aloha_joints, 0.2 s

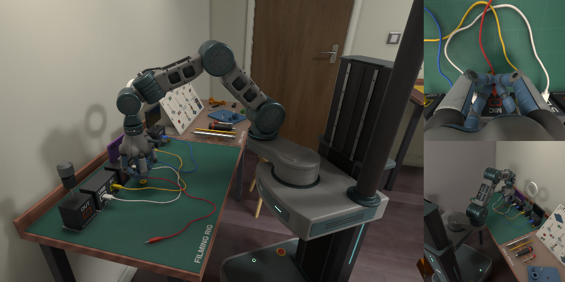R joints 75 -71 35 85 -1 61 -14, 543 -190 854, -2 1 -100, 98 18 -2, 7, tips 0 -11 156, 10 0 155, 0 15 157, -17 0 157. Torso joints 523. Base. Camera 551 588 1361, -29 -84 -46, -95 32 0
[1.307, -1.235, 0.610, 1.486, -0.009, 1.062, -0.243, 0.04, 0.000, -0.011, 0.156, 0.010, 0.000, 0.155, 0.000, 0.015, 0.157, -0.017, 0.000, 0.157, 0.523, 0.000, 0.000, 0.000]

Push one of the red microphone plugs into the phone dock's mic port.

[1.291, -1.209, 0.631, 1.458, -0.008, 1.069, -0.255, 0.00, 0.000, -0.006, 0.153, 0.002, 0.000, 0.151, 0.000, 0.003, 0.151, -0.004, 0.000, 0.151, 0.523, 0.000, 0.000, 0.000]
